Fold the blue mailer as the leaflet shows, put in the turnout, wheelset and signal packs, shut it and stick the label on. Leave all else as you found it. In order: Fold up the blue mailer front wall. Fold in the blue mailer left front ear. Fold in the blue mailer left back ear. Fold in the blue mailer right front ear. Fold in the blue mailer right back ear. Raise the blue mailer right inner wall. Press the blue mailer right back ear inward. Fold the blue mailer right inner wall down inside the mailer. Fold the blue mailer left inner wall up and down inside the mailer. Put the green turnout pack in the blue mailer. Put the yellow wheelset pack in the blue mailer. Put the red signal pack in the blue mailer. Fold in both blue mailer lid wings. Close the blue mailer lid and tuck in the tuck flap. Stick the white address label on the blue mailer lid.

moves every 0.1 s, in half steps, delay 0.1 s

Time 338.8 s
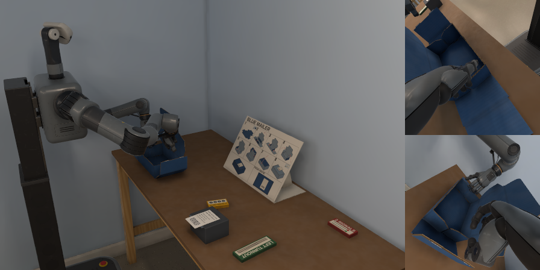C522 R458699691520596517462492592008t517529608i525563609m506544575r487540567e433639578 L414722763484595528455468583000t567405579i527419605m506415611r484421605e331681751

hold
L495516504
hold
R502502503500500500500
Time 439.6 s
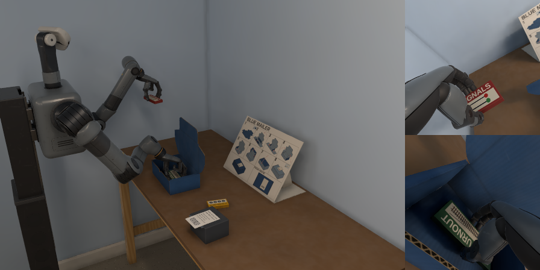C522 R460735688514597478591497541050t517514623i527582625m506580625r486543557e419679598 L431652756505600499423503436045t516484623i526423625m506423625r486457556e359673717

Rt500499500i500501500m500501500
Rt500499500i500502500 Lt502489499i500505500
Rt500498500i500503500m500502500
Rt500498500i500503500m500502500
Rt500495500i500505500m500506500r500499501
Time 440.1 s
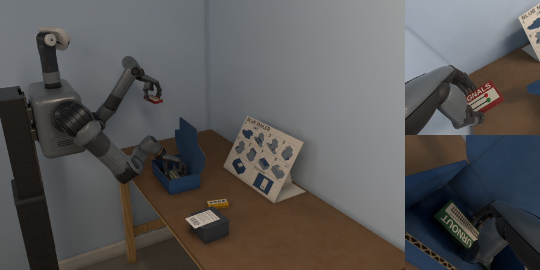C522 R460735688514597478591497541054t517512623i527583625m506582625r486543557e419679598 L431652756505600499423503436045t517484623i526423625m506423625r486457556e359673717

Ri500502500m500505499r500499505
Rm500503499r500497507
Rr500498507
Rr500499505
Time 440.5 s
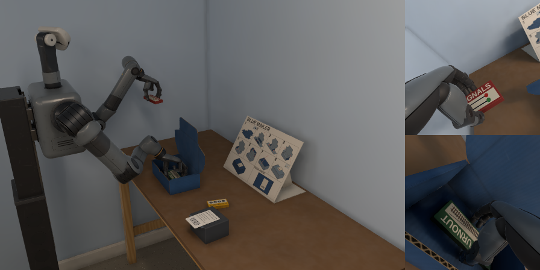C522 R460735688514597478591497541063t517507623i527587625m506587625r487541561e419679598 L431652756505600499423503436045t517484623i526423625m506423625r486457556e359673717

hold
Rr500500502
hold
hold
R500472500t500495500i500505500m500505500
